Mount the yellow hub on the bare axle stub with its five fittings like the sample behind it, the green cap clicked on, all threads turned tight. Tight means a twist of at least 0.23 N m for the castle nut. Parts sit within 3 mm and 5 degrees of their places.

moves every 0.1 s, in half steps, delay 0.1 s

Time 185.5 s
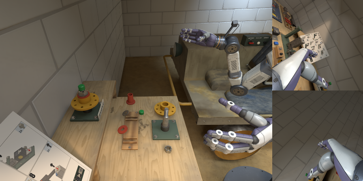C534 R566562463412486455456487589096t515488623i521606624m504606625r487607622l472604602e657647471 L548572326415484551553485583096t515512623i521394624m504394625r487393622l472396602e635643286

hold
B505500500
B518500500
B534500500
B546500500
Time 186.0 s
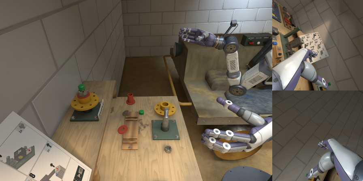C534 R563561463412486455456486589096t515488623i521606624m504606625r487607622l472604602e654647471 L545571326416484551553486584096t515512623i521394624m504394625r487393622l472396602e632643286

B549500501
B542500501
B528500500
hold
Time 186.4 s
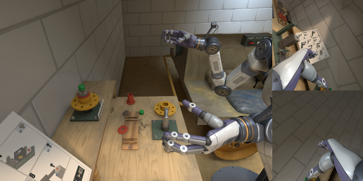C534 R540563463412487454456487589096t515488623i521606624m504606625r487607622l472604602e634647472 L522573326415485551553485584096t515512623i521394624m504394625r487393622l472396602e612643287

hold
hold
hold
hold
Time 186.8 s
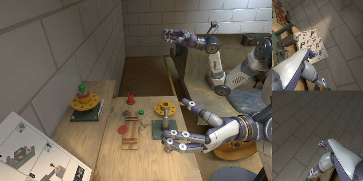C534 R542562463412486454456487589096t515488623i521606624m504606625r487607622l472604602e631647472 L524572326415484551553486584096t515512623i521394624m504394625r487393622l472396602e610643287

hold
hold
hold
hold
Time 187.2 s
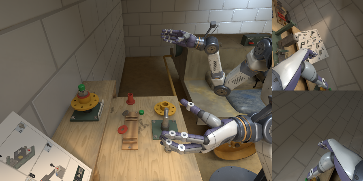C534 R541562463412486454456487589096t515488623i521606624m504606625r487607622l472604602e631647472 L523572326415484551553485584096t515512623i521394624m504394625r487393622l472396602e610643287

hold
hold
R498500499501500498500
R494504495505498496500
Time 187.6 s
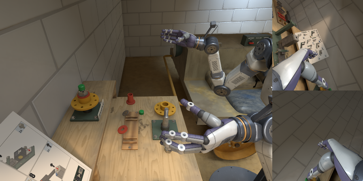C534 R541562463412486454456487589096t515488623i521606624m504606625r487607622l472604602e631647472 L523572326415484551553485584096t515512623i521394624m504394625r487393622l472396602e610643287

R485508489511496495500e493496502
R479510485515494493500e487496501
R473514480519492491500e484492505
R466518475524490488500e481490509
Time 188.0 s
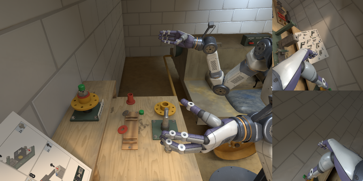C534 R537564460413494451452481586096t515488623i521606624m504606625r487607622l472604602e630646472 L523572326415484551553485584096t515512623i521394624m504394625r487393622l472396602e610643287

R464522471529488487500e477486511
R460526466535486486500e475484514
R457530464541484485500e474480515
R455532460546482484500e471476516
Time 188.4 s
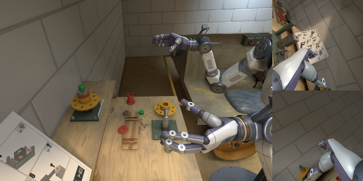C534 R529570453419515444442467574096t515488623i521606624m504606625r487607622l472604602e625643475 L523572326415484551553485584096t515512623i521394624m504394625r487393622l472396602e610643287

R456536458548480485500e470474518
R460540460551478485500e470474520
R460544463557474487500e469470522
R462544464557472490500e469468522
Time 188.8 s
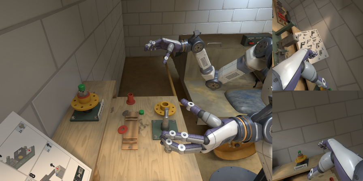C534 R520580444432546443427451548096t515488623i521606624m504606625r487607622l472604602e618638479 L523572326415484551553485584096t515512623i521394624m504394625r487393622l472396602e610643287

R464546468559470491500e469466522
R469548475560466492500e470464520
R471548482561464495500e473462520
R474546488560464497500e475460521
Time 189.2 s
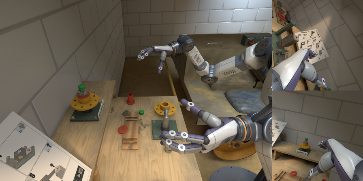C534 R513591438448573456417444504096t515488623i521606624m504606625r487607622l472604602e612630483 L523572326415484551553485584096t515512623i521394624m504394625r487393622l472396602e610643287

R477544498558464498500e476458522
R479540505556462501500e479460522
R480538510552460503500
R483534517549460504500
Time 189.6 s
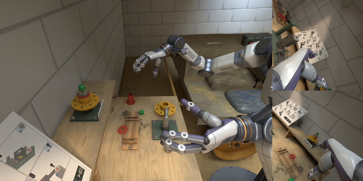C534 R509601439458588478423453458096t515488623i521606624m504606625r487607622l472604602e606621488 L523572326415484551553485584096t515512623i521394624m504394625r487393622l472396602e610643287

R485530524546462504500e486458519
R486526529542462506500e489458522
R486522532538464506500e491462518
R488518533532466506500e493464517
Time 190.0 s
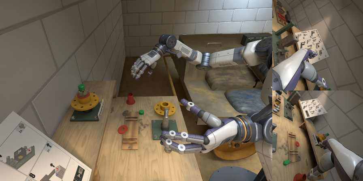C534 R505608445459591497441470425096t515488623i521606624m504606625r487607622l472604602e603612492 L523572326415484551553485584096t515512623i521394624m504394625r487393622l472396602e610643287

R488514536530466507500e495464516
R491512536527470507500e498470513
R491508536524472508500e499472512
R492506534520474507500e499472512
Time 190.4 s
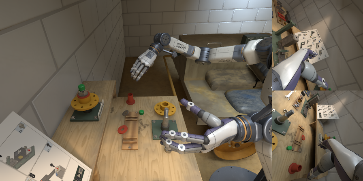C534 R503611453454588506463487408096t515488623i521606624m504606625r487607622l472604602e602605495 L523572326415484551553485584096t515512623i521394624m504394625r487393622l472396602e610643287

R494502532517478507500e500476510
R494502528512482507500e501482508
R495502524511484505500e501482508
R496500519509488504500e501486506
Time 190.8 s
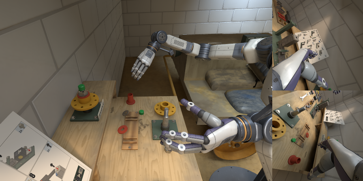C534 R501612460448585508479496402096t515488623i521606624m504606625r487607622l472604602e602600498 L523572326415484551553485584096t515512623i521394624m504394625r487393622l472396602e610643287

R498500513506492505500e498490503
R498500509503494502500e500494503
R501500506
R500500503
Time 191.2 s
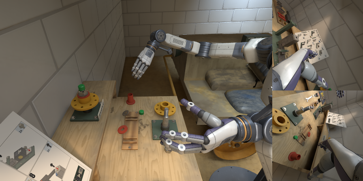C534 R501611462445583508485500401096t515488623i521606624m504606625r487607622l472604602e602597499 L523572326415484551553485584096t515512623i521394624m504394625r487393622l472396602e610643287

hold
hold
R493522500t500509501i500491501m500491500r500491500l500493504
R486546499t500512501i500488501m500488500r500488500l500491505
R477570501t500513501i500486501m500488500r500488500l501491504
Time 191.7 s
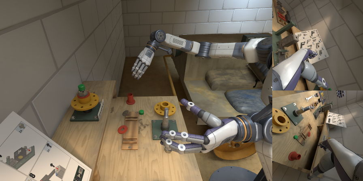C534 R500613463445583508485500401096t515490624i521603625m504604625r488605622l472603603e602598498 L523572326415484551553485584096t515512623i521394624m504394625r487393622l472396602e610643287

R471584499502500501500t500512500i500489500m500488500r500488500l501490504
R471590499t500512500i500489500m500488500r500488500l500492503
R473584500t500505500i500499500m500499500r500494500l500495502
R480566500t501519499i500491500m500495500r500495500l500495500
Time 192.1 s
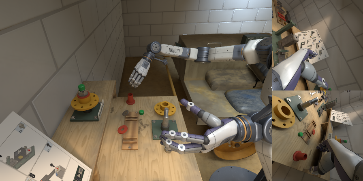C534 R494630463445583509485500401066t515506624i521586626m504588625r488588622l472590609e600604494 L523572326415484551553485584096t515512623i521394624m504394625r487393622l472396602e610643287

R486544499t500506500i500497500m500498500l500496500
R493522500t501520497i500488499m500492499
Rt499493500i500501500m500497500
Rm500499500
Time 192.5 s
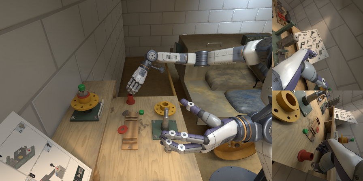C534 R491641463445583509485500401047t516520624i521580626m504583625r488583622l472585609e598608491 L523572326415484551553485584096t515512623i521394624m504394625r487393622l472396602e610643287

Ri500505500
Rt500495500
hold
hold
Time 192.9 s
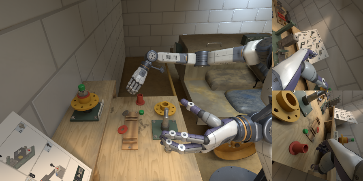C534 R491641463445583509485500401055t515512624i521582625m504582625r488583622l472585609e598608491 L523572326415484551553485584096t515512623i521394624m504394625r487393622l472396602e610643287

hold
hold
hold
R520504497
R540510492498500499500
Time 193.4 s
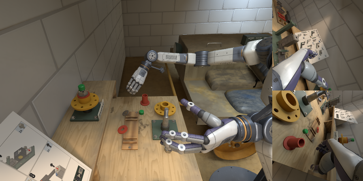C534 R491641463445583509485500401056t515511624i521582625m504582625r488583622l472585609e598608491 L523572326415484551553485584096t515512623i521394624m504394625r487393622l472396602e610643287

R561516491498500496500e553504536
R574520487e562502541
R565534488500498497500e555506530
R546546491e540510517
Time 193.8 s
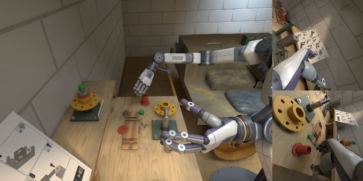C534 R503644460446584508485500401056t515511624i521582625m504582625r488583622l472585609e608609498 L523572326415484551553485584096t515512623i521394624m504394625r487393622l472396602e610643287

R522544497498500499500
R506534499
R500518500
hold
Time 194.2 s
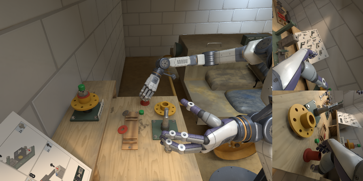C534 R509653459447585508485500401056t515511624i521582625m504582625r488583622l472585609e614612499 L523572326415484551553485584096t515512623i521394624m504394625r487393622l472396602e610643287

hold
hold
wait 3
R500478500
R500462500
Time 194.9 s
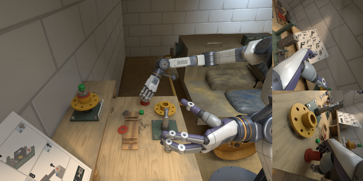C534 R510653459447585508485500401056t515511624i521582625m504582625r488583622l472585609e614612499 L523572326415484551553485584096t515512623i521394624m504394625r487393622l472396602e610643287

R508478499501500498500
R516506495
R512524497
R504528498
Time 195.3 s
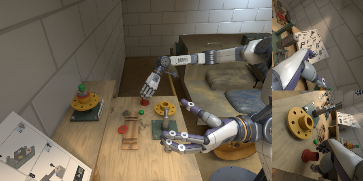C534 R511649459448585508485500401056t515511624i521582625m504582625r488583622l472585609e615610501 L523572326415484551553485584096t515512623i521394624m504394625r487393622l472396602e610643287

R500520500
R500508500
hold
hold
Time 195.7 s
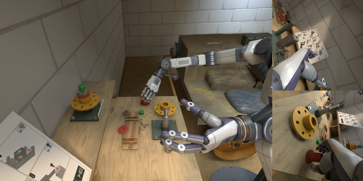C534 R512654459448585508485500401056t515511624i521582625m504582625r488583622l472585609e616612500 L523572326415484551553485584096t515512623i521394624m504394625r487393622l472396602e610643287

Rt500506500i500495500m500495500r500495500l500496500
hold
Ri500495500m500495500r500495500l500496500
Rt500504500i500495500m500495500r500495500l500496500
Rt500504500i500495500m500495500r500495500l500496500
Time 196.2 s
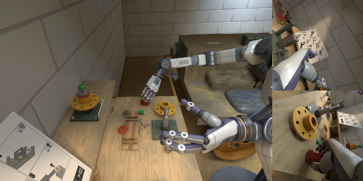C534 R512654459448585508485500401046t515516624i521577625m504578625r488578622l472581609e616612500 L523572326415484551553485584096t515512623i521394624m504394625r487393622l472396602e610643287

Ri500495500m500495500r500495500l500496500
Rt500504500i500495500m500495500r500495500l500496500
Ri500495500m500495500r500495500l500496500
Rt500504500i500495500m500495500r500495500l500495500
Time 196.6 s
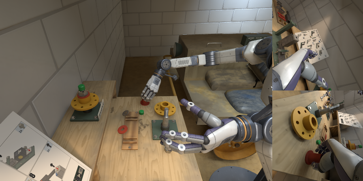C534 R512654459448585508485500401036t515520624i521571625m504572625r488572622l472576609e616612500 L523572326415484551553485584096t515512623i521394624m504394625r487393622l472396602e610643287

Rt500504500i500495500m500495500r500495500l500495500
Rt500504500i500495500m500495500r500495500l500495500
Rt500499500i500495500m500500499r500495500l500495500
Ri500495500m500501499r500495500l500495500
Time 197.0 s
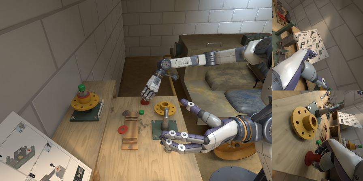C534 R512653459448585508485500401028t515523624i521565625m504567626r488566622l472570609e616612500 L523572326415484551553485584096t515512623i521394624m504394625r487393622l472396602e610643287

Ri500495500r500499500l500494500
Ri500495500l500494500
Ri500495500l501494500
Rt500503500i500499500r500499499l501498500
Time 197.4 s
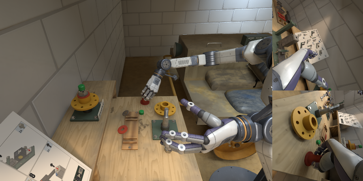C534 R512653459448585508485500401027t515521624i521559626m504568625r488564622l472563609e616612500 L523572326415484551553485584096t515512623i521394624m504394625r487393622l472396602e610643287

Rt500508499i500498499m500499500r500498499
Rt500509499i500497499m500498500l500500499
Ri500497499r500499500l500499500
R500492500t500508499i500496499m500498500
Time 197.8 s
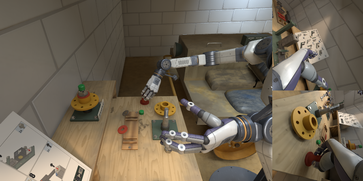C534 R512654459448585508485500401022t515525624i521557625m504568625r487564622l473560609e616612500 L523572326415484551553485584096t515512623i521394624m504394625r487393622l472396602e610643287

R500478500t500508498i500496498r500498499
R502460494t500507498m500498499r501496499
R506442485t500508498i500496499m500496499r500498499l500497500
R513434465t500506499
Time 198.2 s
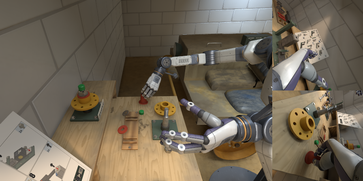C534 R512649458448585508485500401012t516532623i521553623m504566625r487562621l473559609e616610501 L523572326415484551553485584096t515512623i521394624m504394625r487393622l472396602e610643287

R525438439t500506499i499497500
R534444420t499498502i500500502m500497501r500497501l500496500
R534448416t499497502
R533448418498500499500t499499502m500497501r500496501
